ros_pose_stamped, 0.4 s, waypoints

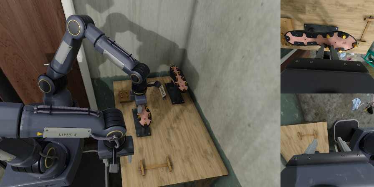R 356 -258 230, 0 0 -100, -100 0 0, 70. L 478 25 170, 0 0 -100, 0 -100 0, 20. Base. Camera 379 -559 869, 12 70 -71, 99 -16 1
right_pose: {position: {x: 0.3560, y: -0.2578, z: 0.2305}, orientation: {x: 0.707, y: -0.707, z: 0.001, w: 0.001}}
right_gripper: {position: 0.0698}
left_pose: {position: {x: 0.4782, y: 0.0250, z: 0.1698}, orientation: {x: 1.000, y: 0.001, z: 0.001, w: 0.000}}
left_gripper: {position: 0.0204}
base: {forward: 0.0000, left: 0.0000, turn_left: 0.000}

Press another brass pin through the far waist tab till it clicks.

right_pose: {position: {x: 0.3562, y: -0.2578, z: 0.2303}, orientation: {x: 0.707, y: -0.707, z: 0.001, w: 0.001}}
left_pose: {position: {x: 0.4778, y: 0.0307, z: 0.1913}, orientation: {x: 1.000, y: 0.001, z: 0.001, w: 0.000}}
base: {forward: 0.0001, left: 0.0000, turn_left: 0.000}
